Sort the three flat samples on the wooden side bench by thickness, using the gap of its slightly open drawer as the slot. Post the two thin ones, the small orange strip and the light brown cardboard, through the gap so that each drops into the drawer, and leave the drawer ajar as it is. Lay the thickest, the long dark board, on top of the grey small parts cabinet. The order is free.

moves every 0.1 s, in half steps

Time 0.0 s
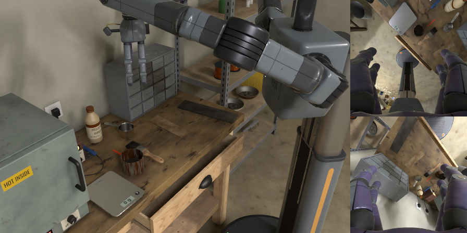C533 R498619636500600500510500400151t522413676i522587676m478587676r478413676e599574662 L459621515500600500490500600151t522588676i522412676m478412676r478588676e532572439

Rt500501500i500499500m500499500r500501500
R499506498500502500500t500509500i500491500m500491500r500509500
R498518496500504500500t500512500i500488500m500488500r500512500
R496532495500506500500t500511500i500489500m500489500r500511500
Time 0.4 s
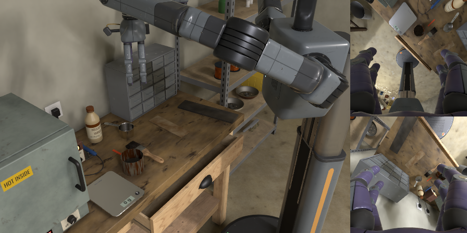C533 R498622636500600500508500400135t522423676i522577676m478577676r478423676e599574662 L459621515500600500490500600151t522588676i522412676m478412676r478588676e532572439

R492546492500510500500t500507499i500490499m500490499r500510499
R491564489500514500500t500505500i500489500m500489500r500511500
R487580486500518500500t500505500i500489500m500489500r500511500
R485590485500520500500t500506500i500488500m500488500r500512500
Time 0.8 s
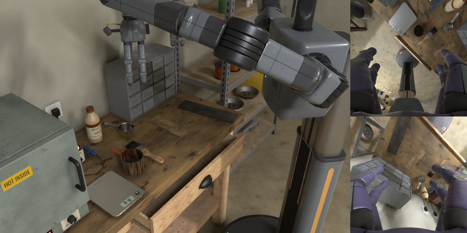C533 R495638633501600500496500400114t522430676i522564676m478564676r478436676e597576663 L459621515500600500490500600151t522588676i522412676m478412676r478588676e532572439

R487596484501522502500t500508500i500489500m500489500r500511500
R487600484501522502500t500508500i500489500m500489500r500511500
R486600482498522501500t500509500i500495500m500495500r500505500
R486600482498522501500t500509500i500495500m500495500r500505500
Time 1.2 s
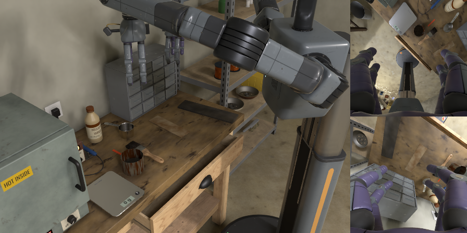C533 R492660629501600500478500402093t522441676i522553676m478553676r478447676e591578665 L459621515500600500490500600151t522588676i522412676m478412676r478588676e532572439

R484600483501522502500t500509500e464528513
R484600483501522502500t500501500i500493500m500493500r500507500
R484600483499522503500t500511499i500478497m500478497r500522497
R484600483499522503500t500502500i500497500m500497500r500503500
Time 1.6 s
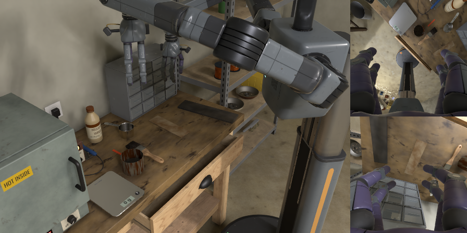C533 R488683626501600500462500408070t522451676i522539675m478539675r478460675e582586668 L459621515500600500490500600151t522588676i522412676m478412676r478588676e532572439

R486600482501522502500t500502500i500506500m500506500r500494500
R485596485501522502500
R485592485501520502500
R487586484501518502500e485614515
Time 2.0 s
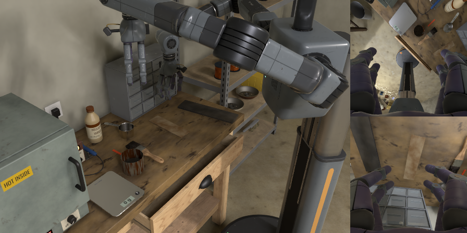C533 R485704622501600500448501415081t522450676i522550676m478550676r478450676e573602671 L459621515500600500490500600151t522588676i522412676m478412676r478588676e532572439

R489574490501516502500e500628509 Le500500500
R489562490501514502500e504620500 Le502500499
R490562491501514502500e504602494
R487576484501516502500e499616483
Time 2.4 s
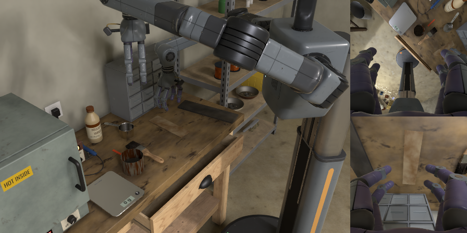C533 R483719620500600500438500421081t522450676i522550676m478550676r478450676e574628671 L460620515500600500490500600151t522588676i522412676m478412676r478588676e532572439

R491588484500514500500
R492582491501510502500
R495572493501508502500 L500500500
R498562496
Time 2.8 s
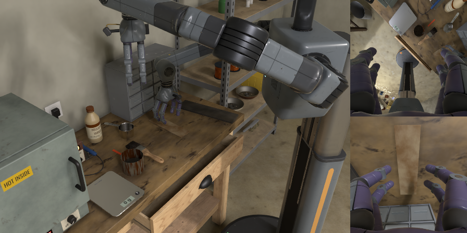C533 R481737618500600499432500426081t522450676i522550676m478550676r478450676e573646667 L459621515500600500490500600151t522588676i522412676m478412676r478588676e532572439

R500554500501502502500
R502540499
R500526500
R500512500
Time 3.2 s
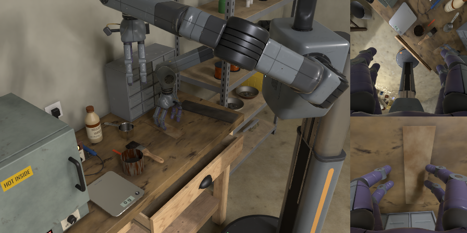C533 R481745618500600500432500427081t522450676i522550676m478550676r478450676e573651665 L459621515500600500490500600151t522588676i522412676m478412676r478588676e532572439

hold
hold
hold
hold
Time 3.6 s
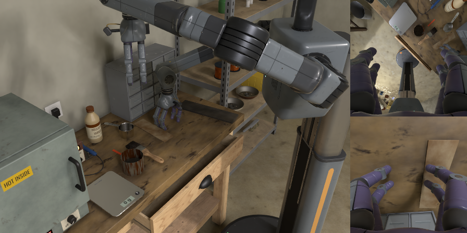C533 R481745618500600500432500427081t522450676i522550676m478550676r478450676e573651665 L459620515500600500490500600151t522588676i522412676m478412676r478588676e532572439

hold
R500498500
R497490499
R489482496
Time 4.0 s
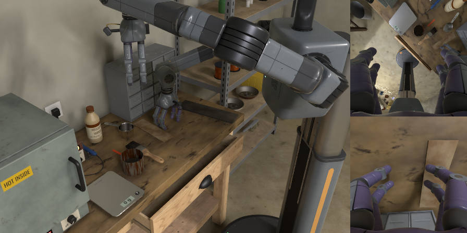C533 R481743618500600500432500427081t522450676i522550676m478550676r478450676e573651665 L459621515500600500490500600151t522588676i522412676m478412676r478588676e532572439

R469484489502502499500
R449492483502504499500
R442500482500504500500
R446504482500504500500
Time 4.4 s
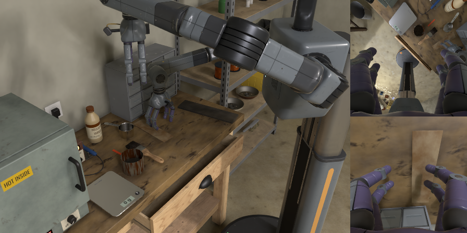C533 R470742615500600500430500429081t522450676i522550676m478550676r478450676e566659659 L459621515500600500490500600151t522588676i522412676m478412676r478588676e532572439

R465512489
R485516496
R497512499
hold
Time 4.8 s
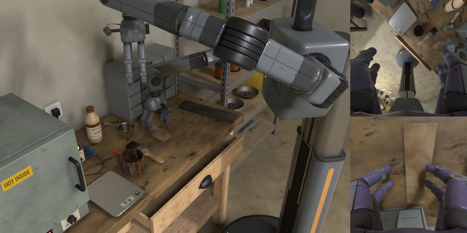C533 R467745614500600500430500429081t522450676i522550676m478550676r478450676e563663656 L459620515500600500490500600151t522588676i522412676m478412676r478588676e532572439

hold
hold
R497490497
R491480495
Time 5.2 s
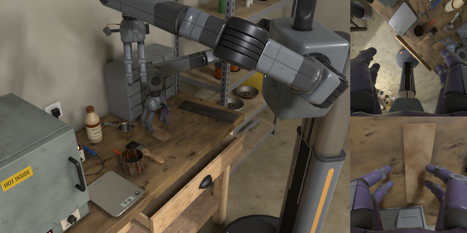C533 R466743613500600500430500429081t522450676i522550676m478550676r478450676e562663656 L459621515500600500490500600151t522588676i522412676m478412676r478588676e532572439

R476484489
R464496483
R472510486
R486518493
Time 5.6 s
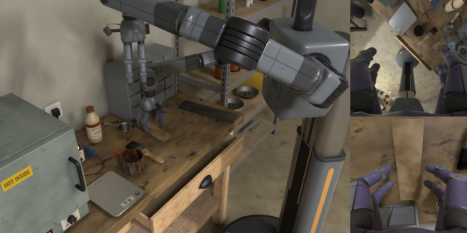C533 R460744610500600500430500429081t522450676i522550676m478550676r478450676e557665652 L459621515500600500490500600151t522588676i522412676m478412676r478588676e532572439

hold
R500502500
hold
R502500499
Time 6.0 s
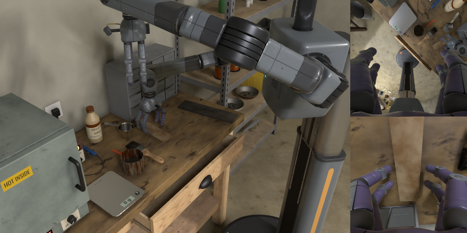C533 R460744610500600500430500429081t522450676i522550676m478550676r478450676e557666651 L460620515500600500490500600151t522588676i522412676m478412676r478588676e532572439

hold
R500504500
R500506500
R500508500498500501500
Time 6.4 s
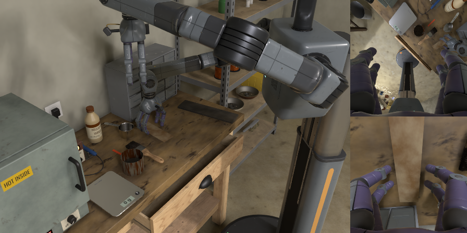C533 R460745610500600500430500429081t522450676i522550676m478550676r478450676e557666651 L459621515500600500490500600151t522588676i522412676m478412676r478588676e532572439

R500508500
R502510499
R502510499
R500510500
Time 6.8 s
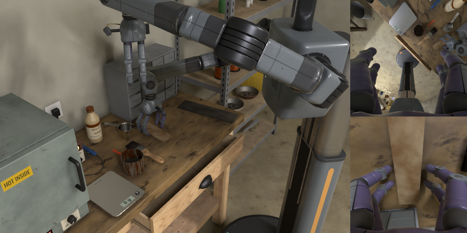C533 R460748610500600499430499429081t522450676i522550676m478550676r478450676e558667651 L459621515500600500490500600151t522588676i522412676m478412676r478588676e532572439

R501510502
R501512502
R500500500
hold
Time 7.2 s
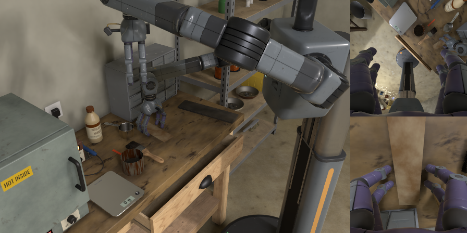C533 R460748610500600500430500429081t522450676i522550676m478550676r478450675e557667650 L460620515500600500490500600151t522588676i522412676m478412676r478588676e532572439

hold
hold
hold
Rr500500501
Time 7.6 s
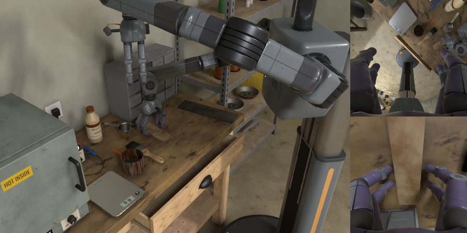C533 R460748610500600500430500429081t522450676i522550676m478550676r478450676e557667650 L459621515500600500490500600151t522588676i522412676m478412676r478588676e532572439

hold
hold
Rt500505500i500495500m500495500r500505500
hold
Rt500505500i500495500m500495500
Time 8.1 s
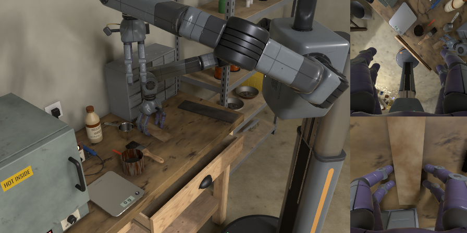C533 R460748610500600500430500429073t522454676i522546676m478546676r478452676e557667650 L459621515500600500490500600151t522588676i522412676m478412676r478588676e532572439

R500502500t500505500i500495500m500495500r500505500
Rt500505500i500495500m500495500r500505500
hold
R500502500r500505500
Rt500502500i500497500m500497500r500503500
Rt500504500i500495500m500495500r500504500
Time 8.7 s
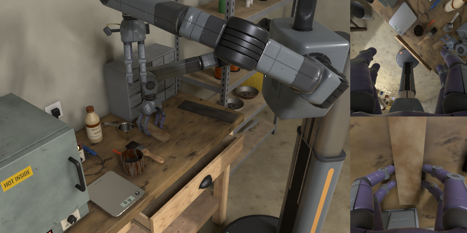C533 R460748610500600500430500429064t522458676i522541676m478541676r478456676e557667650 L459620515500600500490500600151t522588676i522412676m478412676r478588676e532572439

hold
Rt500505499r500504499
R500506500t500504499r500502499
Rt500503499i500498499m500498499r500501500
R502506499i500498500r500499501
Rm500498500r500500501
Rt500504500i500496500m500496500r500501501
Rr500501500
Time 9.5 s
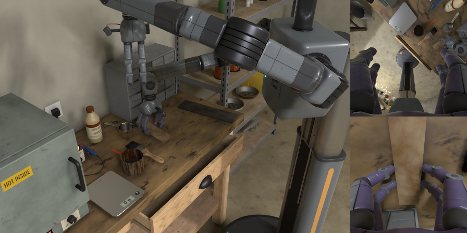C533 R460748610500600500430500429063t522459676i522541676m478540676r478458676e557667650 L459620515500600500490500600151t522588676i522412676m478412676r478588676e532572439

R504506498500498500500
R507506495500496500500m500497500
R513506490500490500500t500503500i500497500m500498500r500500501
R521506484500482500500i500498500m500499500
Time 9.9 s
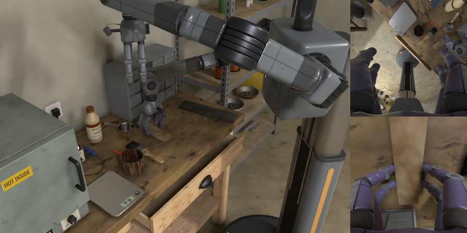C533 R461748609499600500434500425063t522459676i522541676m478540676r478457676e558666651 L459621515500600500490500600151t522588676i522412676m478412676r478588676e532572439

R526506480499478498500t500502500r500499500
R531508476499474498500i500499500
R532508473500472500500m500500499
R533506475500472500500m500501500
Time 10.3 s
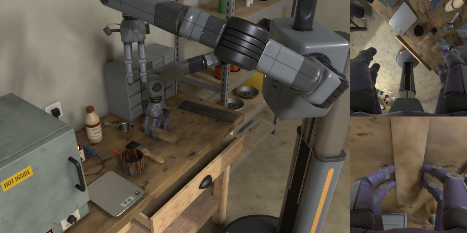C533 R468748604499600500450500414064t522459676i522542676m478540675r478456676e560665653 L459620515500600500490500600151t522588676i522412676m478412676r478588676e532572439

R533506475499470498500r500501500
R532506473499470498500t500503499i500496500m500498500r500503500
R534506472500472500500i500495499m500496500
R535506474500472500500r500504500
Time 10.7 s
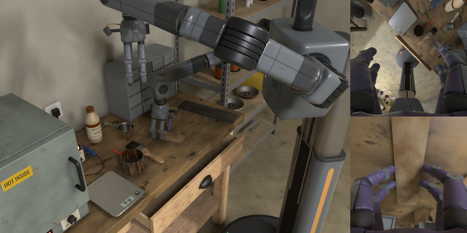C533 R474748599499600500469500405063t522459676i522541676m478539676r478456676e562663655 L459621515500600500490500600151t522588676i522412676m478412676r478588676e532572439

R533506475499470498500m500498500r500503500
R532506473499470498500i500496500
R532506473499472498500m500499500
R533506475499472498500
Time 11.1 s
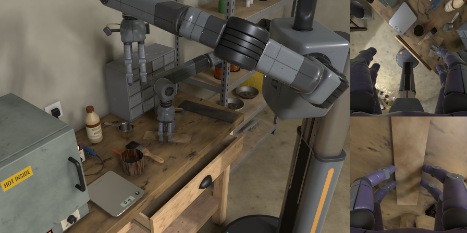C533 R481748593500600500490500400063t522459676i522541676m478539676r478456676e564662656 L459620515500600500490500600151t522588676i522412676m478412676r478588676e532572439

R535506474500470500500
R534506472500470500500
R535506474499472498500
R533506475499472498500
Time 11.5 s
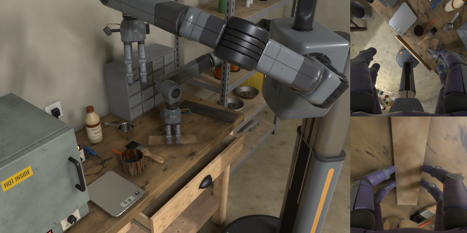C533 R488748588499600500512500401063t522459676i522541676m478539676r478456676e565661658 L459620515500600500490500600151t522588676i522412676m478412676r478588676e532572439

R533506475499470498500
R533506475499470498500m500498500r500504500
R534506472500470500500
R534506472500470500500t500504500
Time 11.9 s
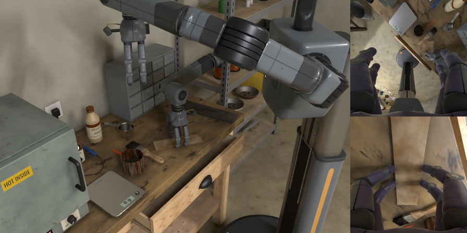C533 R494748582499600500533500406063t522459676i522541675m478539676r478456676e566660658 L459621515500600500490500600151t522588676i522412676m478412676r478588676e532572439

R533506475501472497500t500503500
R533506475501472497500m500499500
R533506475500470500500i500497500m500501500r500503500
R535506474500470500500t500502500i500498500r500502500
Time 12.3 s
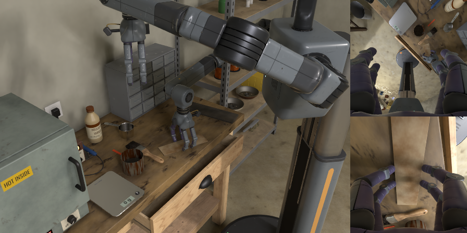C533 R501748577499600500553500415063t522459676i522541675m478539676r478456676e566660658 L459621515500600500490500600151t522588676i522412676m478412676r478588676e532572439

R535506474499472498500r500501500
R533506475499472498500i500499500
R532506473500470500500t500504499i500497500m500499500r500504500
R530506469500470500500m500498500r500505500
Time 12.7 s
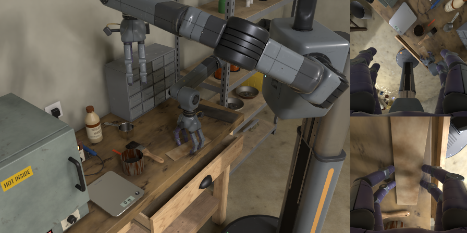C533 R507748571499600500570501428063t522459676i522540675m478539675r478456676e566660658 L459620515500600500490500600151t522588676i522412676m478412676r478588676e532572439

R520506461499476498500i500497500
R498506446499484498500
R487506440500490500500i500496500
R490506446
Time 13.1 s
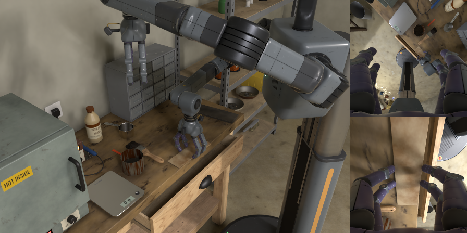C533 R507748561499600500577501436063t522459676i522541676m478539676r478456676e562667652 L460620515500600500490500600151t522588676i522412676m478412676r478588676e532572439

R497506458
R508506468
R519506474
R525506476
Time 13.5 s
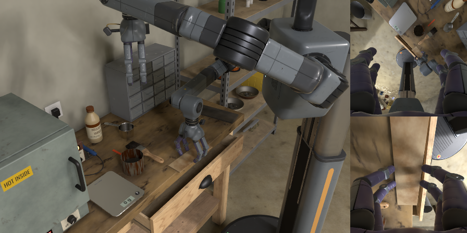C533 R509748554499600500577501436063t522459676i522540676m478539676r478456676e560672648 L459620515500600500490500600151t522588676i522412676m478412676r478588676e532572439

R524506479
R523506482
R518506486
hold
